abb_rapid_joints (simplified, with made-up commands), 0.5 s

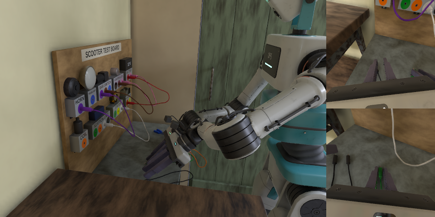R joints 25 7 -49 84 0 -59 35, 568 3 758, 64 20 -74, 30 -95 0, 21. L joints 63 33 -103 105 10 -79 119, 542 165 810, 73 16 -67, 36 -92 17, 22. Torso joints 391. Base. Camera 372 908 1320, 15 -93 -33, -98 -17 3
T_ROB_R: MoveAbsJ [24.9,7.0,-48.9,83.7,0.1,-59.3,35.0], v10, fine, tool0;
T_ROB_R: g_MoveTo 21.0;
T_ROB_L: MoveAbsJ [63.2,33.4,-103.0,105.5,10.1,-79.4,119.0], v10, fine, tool0;
T_ROB_L: g_MoveTo 22.3;
Set_torso [391.0];
Set_base [0.0,0.0,0.0];

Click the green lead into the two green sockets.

T_ROB_R: MoveAbsJ [24.2,7.5,-48.8,84.5,0.4,-59.5,35.0], v20, fine, tool0;
T_ROB_R: g_MoveTo 0.0;
Set_base [0.2,0.0,0.0];
